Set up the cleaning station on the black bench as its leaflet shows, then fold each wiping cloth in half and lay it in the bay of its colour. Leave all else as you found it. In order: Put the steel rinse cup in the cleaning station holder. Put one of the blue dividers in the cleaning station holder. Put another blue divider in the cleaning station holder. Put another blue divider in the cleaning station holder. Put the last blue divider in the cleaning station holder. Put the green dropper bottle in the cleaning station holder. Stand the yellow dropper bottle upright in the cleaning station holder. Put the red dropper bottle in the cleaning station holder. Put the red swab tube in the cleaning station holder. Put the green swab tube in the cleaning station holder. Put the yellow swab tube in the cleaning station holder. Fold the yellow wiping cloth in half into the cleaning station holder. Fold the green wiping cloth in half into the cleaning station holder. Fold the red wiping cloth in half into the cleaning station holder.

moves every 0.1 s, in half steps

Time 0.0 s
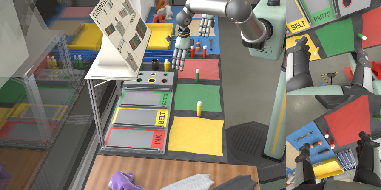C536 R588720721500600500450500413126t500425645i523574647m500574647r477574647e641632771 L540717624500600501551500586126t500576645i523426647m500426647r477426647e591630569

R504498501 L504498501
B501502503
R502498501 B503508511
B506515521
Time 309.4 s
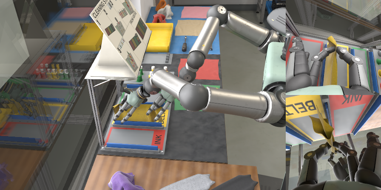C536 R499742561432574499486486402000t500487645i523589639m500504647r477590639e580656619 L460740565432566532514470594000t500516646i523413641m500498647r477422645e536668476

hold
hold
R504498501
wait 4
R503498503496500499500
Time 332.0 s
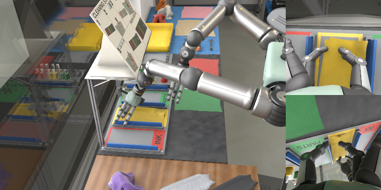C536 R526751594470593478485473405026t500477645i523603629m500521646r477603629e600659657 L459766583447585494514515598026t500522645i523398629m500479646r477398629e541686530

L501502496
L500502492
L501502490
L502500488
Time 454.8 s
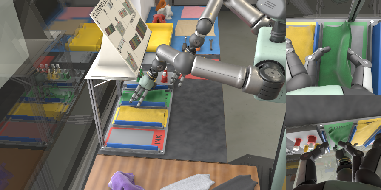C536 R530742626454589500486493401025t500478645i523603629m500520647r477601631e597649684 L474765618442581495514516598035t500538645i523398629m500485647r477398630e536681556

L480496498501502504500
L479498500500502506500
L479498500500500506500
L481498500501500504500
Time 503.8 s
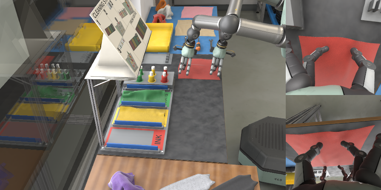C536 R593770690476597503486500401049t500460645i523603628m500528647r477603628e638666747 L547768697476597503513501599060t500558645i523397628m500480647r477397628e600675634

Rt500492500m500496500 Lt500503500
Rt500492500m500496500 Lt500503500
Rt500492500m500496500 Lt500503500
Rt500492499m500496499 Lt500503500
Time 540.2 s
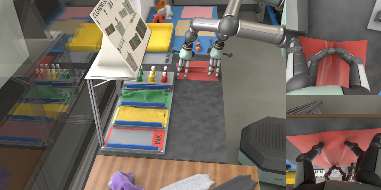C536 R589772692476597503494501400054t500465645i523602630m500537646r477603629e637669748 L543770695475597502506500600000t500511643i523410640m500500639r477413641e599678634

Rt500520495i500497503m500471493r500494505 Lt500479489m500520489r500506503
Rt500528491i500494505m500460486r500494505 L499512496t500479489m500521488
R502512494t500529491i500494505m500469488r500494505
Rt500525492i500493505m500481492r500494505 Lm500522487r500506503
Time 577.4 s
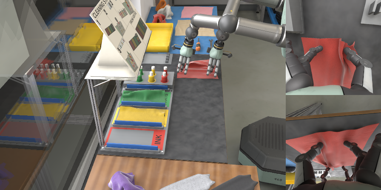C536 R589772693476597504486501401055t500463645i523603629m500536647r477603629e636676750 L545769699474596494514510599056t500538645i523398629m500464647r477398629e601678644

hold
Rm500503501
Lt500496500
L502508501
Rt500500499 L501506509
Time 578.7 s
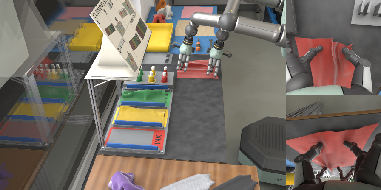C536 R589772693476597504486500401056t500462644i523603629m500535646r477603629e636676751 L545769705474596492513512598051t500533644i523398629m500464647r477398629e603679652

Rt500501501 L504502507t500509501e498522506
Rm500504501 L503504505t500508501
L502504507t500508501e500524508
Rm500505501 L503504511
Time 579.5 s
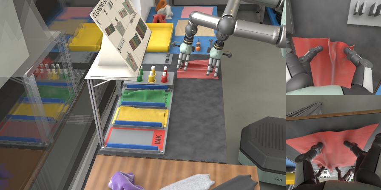C536 R589772693476597504486501401055t500463645i523603629m500536647r477603629e636676750 L545769707475596492513512598057t500538645i523398629m500464647r477398629e602685653

Lt500506501
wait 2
R502500499
R502492501e503486497 Lt500505501
R502486501498500499500e506476500
R504482501m500499500e506476500
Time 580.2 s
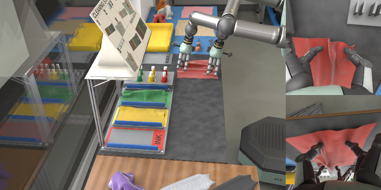C536 R589770693476597504486500401059t500463645i523603629m500540647r477603629e636673750 L545769707475596492514512598056t500538645i523398629m500464647r477398629e602685653

Rm500497499e504486499
R502496501
Rm500498499
Lt500505501
Rm500499500
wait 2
R501500502
hold
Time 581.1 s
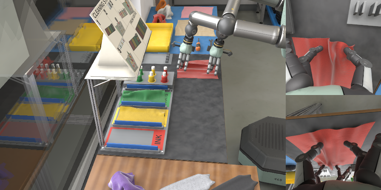C536 R589769693476597503486500401055t500463645i523603629m500536646r477603629e637671750 L545769707475596492514512598056t500538645i523398629m500464647r477398629e602685653

hold
Lt500505501
hold
R502498507498500499500 L504504507
R503498518 L504504514
R505496525496498501500 L502504520t500505500e511500531
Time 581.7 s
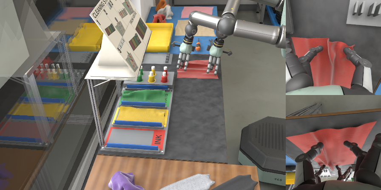C536 R589769694477597503486499401055t500463645i523603629m500536646r477603629e637671752 L545769708475596492513512598055t500537645i523398629m500464647r477398629e602685654

R506496527495500503500 L504504520e512500535
R504496526495500503500 L504504520e513502533
R504498526496500501500 L504504520e513502531
R504498526496500501500 L504504520t500507501e513504531
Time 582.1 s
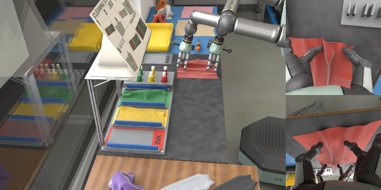C536 R590769700475597499486496401055t500463645i523603629m500536646r477603629e639670760 L545769711475596492513512598054t500536645i523398629m500464647r477398629e604684659

R504498526496500501500 L504504520t500508501e513508531
R504496526496500501500 L504504520e515508534
R504496526496500501500 L504504522
R504498526494500500500 L504504520t500509501
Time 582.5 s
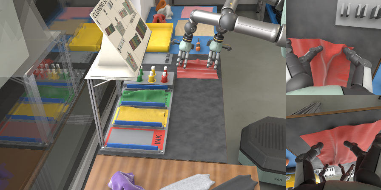C536 R591768706475597496487492401055t500463645i523603629m500536646r477603629e642671768 L545769715475596492513512598054t500536645i523398629m500464647r477398629e606684664

R505498525 L504504520
R503498518498500501500 L504504520t500509501
R501498509 L504504520
L505504518
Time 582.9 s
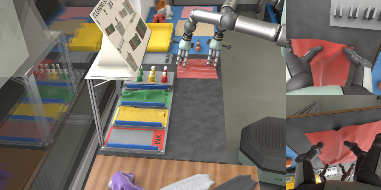C536 R591768710474596493487490401055t500463645i523603629m500536646r477603629e644671773 L545769719475596492513512598055t500537645i523398629m500464647r477398629e609686669

L505504518
L506504514t500508500
hold
hold
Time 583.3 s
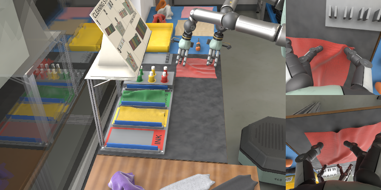C536 R591768710474596493487490401055t500463645i523603629m500536646r477603629e644671773 L545769721475596492513512598057t500538645i523398629m500464647r477398629e611687673

L506504502
Lt500506501
hold
Re502488494 Lt500505501
Re505464483
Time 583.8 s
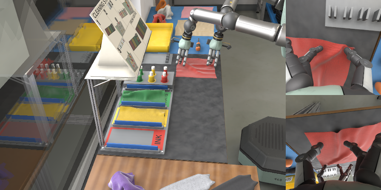C536 R591768710474596493487490401055t500463645i523603629m500536646r477603629e644670772 L545769721475596492513512598056t500538645i523398629m500464647r477398629e611687673

Re508448473 Lt500505501
Re509446465
R502500499e509450463 Lt500504501
Re509456463
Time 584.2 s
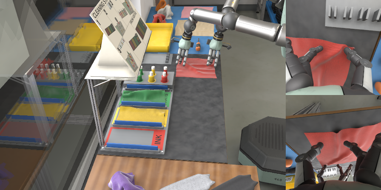C536 R591768710474596493486490401055t500463645i523603629m500536646r477603629e646658765 L545769721475596492513512598056t500538645i523398629m500464647r477398629e611687673

R498504501e504476474 Lt500504500
R493508502e497498489 Lt500504500
R491510503e494506494
R493510502498498499500e495504490 Lt500503500
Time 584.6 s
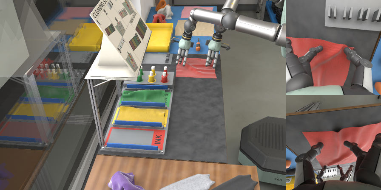C536 R590770710474596493486489402055t500463645i523603629m500536646r477603629e646655761 L545769722475596492513512598056t500538645i523398629m500464647r477398629e611687673

R498508501
R500502500500500500500
Rt500499499
Lt500503501
hold
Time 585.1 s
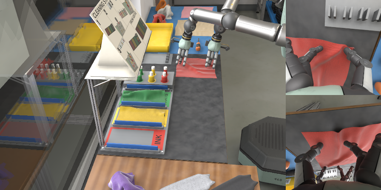C536 R589771710475596493487489401056t500462644i523603629m500536646r477603629e646655761 L545769722475596492513512598056t500537645i523398629m500464647r477398629e611687673

hold
R501498498
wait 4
R502502499
R502504499
hold
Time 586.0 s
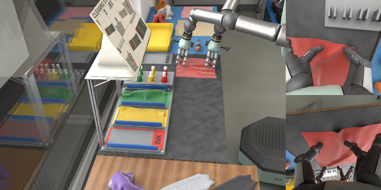C536 R589771710475596493487489401056t500462644i523603629m500536646r477603629e646655760 L545769722475596492513512598056t500538645i523398629m500464647r477398629e611687673

R502504499t500500501
hold
Rt500501501
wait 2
R502504501 L506504500
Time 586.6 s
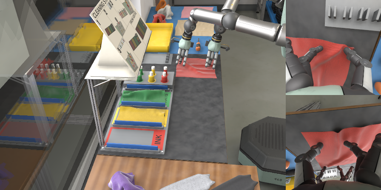C536 R589771710475597494487490401056t500462645i523603629m500536646r477603629e646655760 L545769722474596492513512598056t500538645i523398629m500464647r477398629e611687673

R507504504
R511504505 L508504500
R513504506 L510502501t500502501
R514504509t500498500
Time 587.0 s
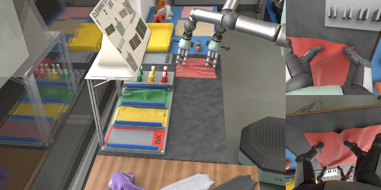C536 R590771711474596493487490401053t500465645i523603629m500536646r477603629e647655761 L545769722474596492513512598056t500537645i523398629m500464647r477398629e611687673

R516504509t500497500 L512502502
R514502509t500496501
R514502509t500495501 L510504501
R514504509t500494501 L510504501t500503500
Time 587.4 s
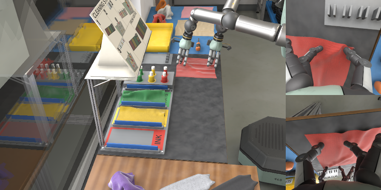C536 R593771712474596493487489401053t500465645i523603629m500536646r477603629e648654763 L546769722474596492513512598055t500537645i523398629m500464647r477398629e611687672

R514504510t500494501 L512502502
R514504510t500493501
R514504510 L510504501
R512504508t500493500 Lt500503500
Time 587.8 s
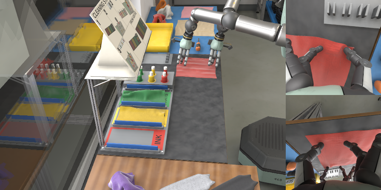C536 R595771714474596493487489401054t500464645i523603629m500536646r477603629e648654765 L547769722474596492513512598056t500537645i523398629m500464647r477398629e611686672

R508504507t500493500
R507504504t500493500
hold
Rt500493501
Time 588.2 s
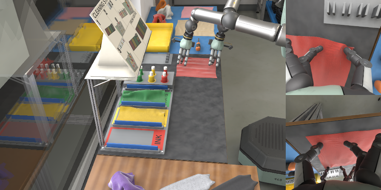C536 R595771714474596493487489401056t500462645i523603629m500536646r477603629e649654766 L547769722474596492513512598056t500538645i523398629m500464647r477398629e611686672

R505500504 L508498500
R503494503 L508490500
R502486501 L504484501
R502480499t500501500 L504480499t500499500
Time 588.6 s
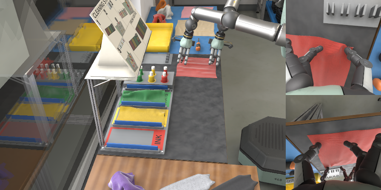C536 R596769715475597493487489401061t500457646i523603629m500536646r477603629e649653766 L547767723475596492514512598058t500540645i523398629m500464647r477398629e611685672

R502480499t500504499 L505476497
R502480499t500505499 L503476497t500498500
R501484498 L503482497
R500492500
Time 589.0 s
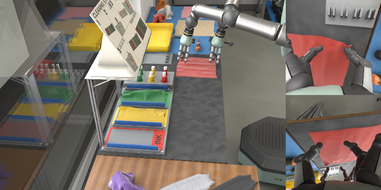C536 R596766715475596493487489401057t500461645i523603629m500536646r477603629e651651767 L547763723475596492514512598056t500538645i523398629m500464647r477398629e611683672

hold
hold
hold
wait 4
R500498487502502499500 L500500485502502501500
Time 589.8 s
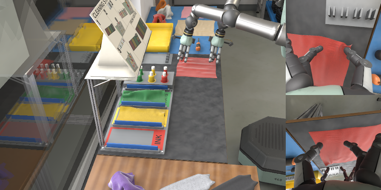C536 R595766715475597493487489402057t500462645i523603629m500536646r477603629e651651767 L547763722475596492514512598056t500538645i523398629m500464647r477398629e611683672

R496500474504502499500 L500500473504502499500
R492500458506502500500e480502448 L496500459509502499500
R489500448509504499500e478504435 L496500453511502499500
R489502446509504499500e479508433 L496502451511504499500
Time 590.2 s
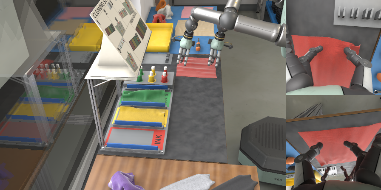C536 R593766706476597499484495401057t500462645i523603629m500536646r477603629e647651757 L546763714475597498516506599056t500538645i523398629m500464647r477398629e604680658

R491506449506504500500 L495506455509504499500
R489510453506504500500 L496512457507504498500e483500438
R489514455507502498500 L498516458507502498500e486502443
R492512466506502500500 L498514466506502500500
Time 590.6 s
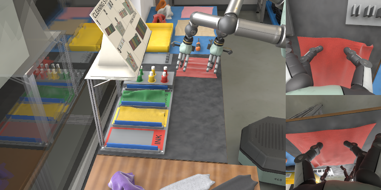C536 R590769696477597504482500402057t500462645i523603629m500536646r477603629e643654743 L545766705476597504518500598056t500538645i523398629m500464647r477398629e600679642

R497508476504502501500e487522473 L499510477
R501502490e490518491
R500500500500500500500
R501498502 L504498501
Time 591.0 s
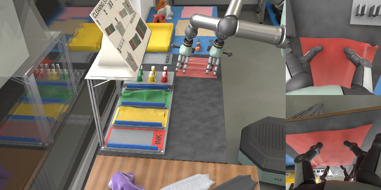C536 R589770694477597506481501402057t500462645i523603629m500536646r477603629e642657739 L544768703476597505519499598056t500538645i523398629m500464647r477398629e599679638

hold
hold
R502502501 L502502501
R501506502 L503506505501500498500
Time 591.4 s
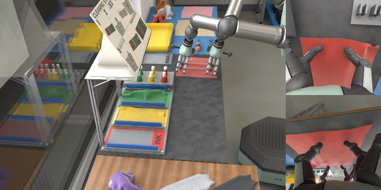C536 R589770693477597506481501402057t500462645i523603629m500536646r477603629e642657739 L544768703476597505519499598056t500538645i523398629m500464647r477398629e599680638

R501508502 L505508506
R500506500499500502500e492516506 L503508505
Re491516508
R502500501
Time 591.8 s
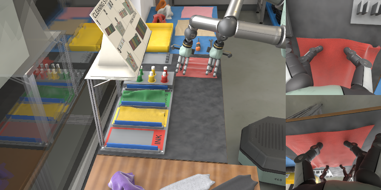C536 R589771693476597506481501402057t500462645i523603629m500536646r477603629e641659740 L544770703477597505519499598056t500538645i523398629m500464647r477398629e599681639

hold
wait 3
R503498503 L503498503
hold
L501496502
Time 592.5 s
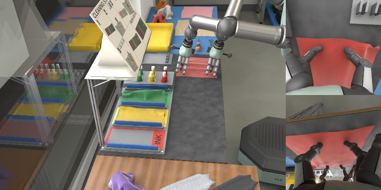C536 R589771694476597506481501402057t500462645i523603629m500536646r477603629e641659741 L545770704477597505519499598056t500538645i523398629m500464647r477398629e599681639

hold
R502498501
hold
R502500501 L504500501
R502504501 L504504501
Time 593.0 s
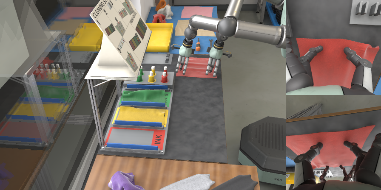C536 R589772694476597506481501402057t500462645i523603629m500536646r477603629e641659741 L544770704477597505519499598056t500538645i523398629m500464647r477398629e599681640

R502506501 L504508501
R502508501 L502508501
L502510501
R503508503m500501501
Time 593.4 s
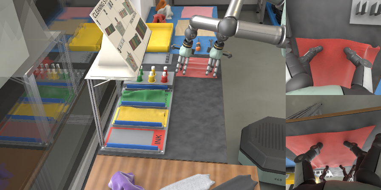C536 R589772694476597505481501402056t500462645i523603629m500536646r477603629e640660741 L544770704476597505519499598056t500538645i523398629m500464646r477398629e599681640

L502508499
Rt500501501m500501501
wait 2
R502510499t500503500m500497500 L503508497t500496500m500503501
R501510496t500506500m500493501 L502508494t500493500m500507501
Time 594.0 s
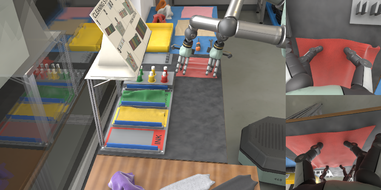C536 R589772693476597506481501402056t500462645i523603629m500535646r477603629e640660740 L544770704476597505519499598055t500537645i523398629m500464646r477398629e599681640

R500510494t500510500m500490501 L500510492t500490500m500510501
R500510492t500504499i500499501m500497500r500499501 L500510492t500498500i500500501m500504500
R502510494502500499500t500507499i500496503m500491499r500496504 L500510492t500494499i500502502m500509499r500503503
R502512494t500511498i500494505m500487497r500494505 L500510492t500490498i500506505m500514497r500506505
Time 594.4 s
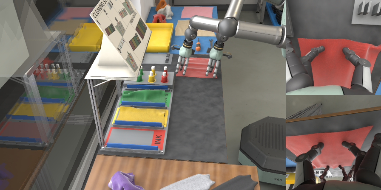C536 R589772692476597506481502402047t500465645i523600631m500530646r477601631e640660739 L544770703476597506519499598047t500534645i523399630m500469646r477399630e599681639

R502510494i500494505m500488498r500494505 L501510490i500506505
R502510494i500494505r500494505 L501510490i500506505m500511498r500506505
R502508488t500510498i500494505m500494499r500494505 L500510485t500489498i500506505m500506499r500506505
R500508485t500511499i500493505m500496500r500493505e493518502 L499510483498500499500t500489498i500507505m500504499r500507505
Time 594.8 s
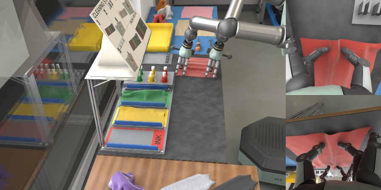C536 R588772692476597508481503402032t500469644i523593637m500518644r477594637e640661737 L544770702477597507519498598030t500530644i523406636m500483644r477406637e599681637

R500508485t500511499i500494504m500496500e490524505 L499508483t500489498i500507504m500504499r500506504
R500508485t500511499e491522508 L499508483498498499500t500498501i500490492m500491503r500490491
Rt500511499i500496502m500498500r500496502e493516504 L500508487t500499501
Rt500503501i500515488m500510503r500513489 Lt500499501
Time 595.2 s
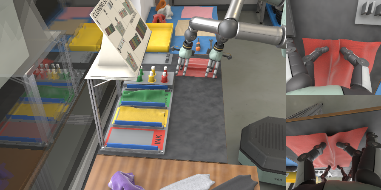C536 R588772691476597508481504402026t500472645i523589640m500516644r477588640e639663737 L544770701477597508519497598031t500529645i523399631m500480645r477400631e598681635

Ri500516487 Lm500493502
R500500500500500500500t500503501 L501500498500500500500m500493502r500498499
Rt500504500i500504496m500507502r500505497 Lt500497500m500492502
Rm500507502 Lm500492502
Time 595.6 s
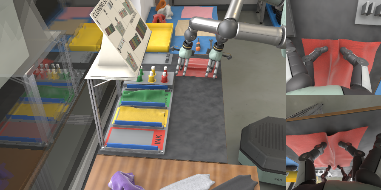C536 R588772690477597509481504402030t500473645i523603628m500521645r477602629e639663737 L544770701477597508519496598031t500527645i523397629m500478646r477396628e598681635

Ri500499501m500508502r500501500 Lt500499500m500491502
Rm500509502 Lm500491502
Rm500509502 Lt500501500m500491502
R501502496t500496500m500513502 Lt500505500m500487502
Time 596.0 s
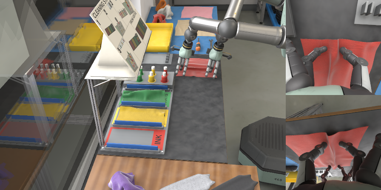C536 R588772691476597509481504402031t500474645i523602629m500523646r477602629e639663737 L544770701477597508519497598034t500527645i523397629m500475646r477397629e598681635

R501502496500500500500t500492500m500518502 Lt500508500m500482502
R502502494t500489500m500523501 L500504494t500511500m500478501
Rt500489500m500525500 Lt500510500m500477500
R502504494502500499500m500523500 L500504492m500479500
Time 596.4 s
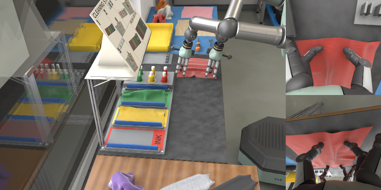C536 R588772690476597509480504402057t500463645i523602629m500538646r477602630e639663737 L544770701477597508519497598058t500537645i523397629m500462646r477397629e598681635

R502504494m500518500 L500504492502500499500
R502504492m500515500 Lm500487500
R502502492 L500504492m500491500
Rm500510501 L500504494m500492500
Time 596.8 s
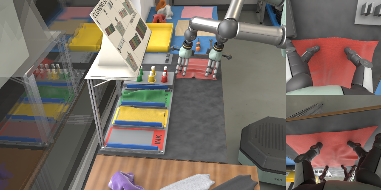C536 R588772690477597509480505402068t500461645i523602629m500546646r477602630e639663736 L544770700477597509519496598066t500540645i523397629m500456646r477397629e598681634

R502504494502500499500m500507501 L500504494m500494500
Rm500504501 L500504494m500495500
R502504494m500503501 Lm500497501
Rm500503502 L500504494m500498501
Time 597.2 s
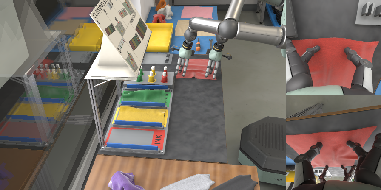C536 R588771689477597510480505402065t500460645i523602629m500543646r477602630e639663735 L544770700477597509519496598065t500540645i523397629m500456646r477397629e598681633

Rm500502502 Lm500499501
R502504499m500502502 Lm500499501
Rm500502501 Lm500499501
Rm500501501 L501502498m500500501
R504500501m500501500 L502498499m500500501
R504494501502498501500m500500501 L502492499m500501500
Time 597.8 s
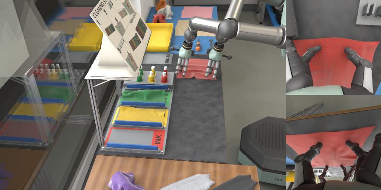C536 R588771689477597510480505402064t500460645i523602629m500542647r477602630e639663735 L544769699477597508519496598063t500540645i523397629m500458647r477397629e598681633

R504488501m500499500 L502488501499498502500m500502500
R503484503500498500500m500498500 L502484501m500502500
R503488503m500497499 L504488501m500503500
Rm500497499
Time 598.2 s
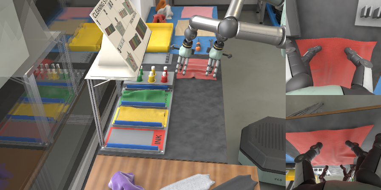C536 R588769689477597509482505402062t500460645i523602629m500540647r477602630e639661736 L544767699476597508518496598061t500540645i523397629m500460647r477397629e599679633

hold
hold
R505500506t500501500m500499500 L503498503498500499500t500499500m500501500
R505500510498500501500t500505500m500495500 L504498507t500495500m500505500
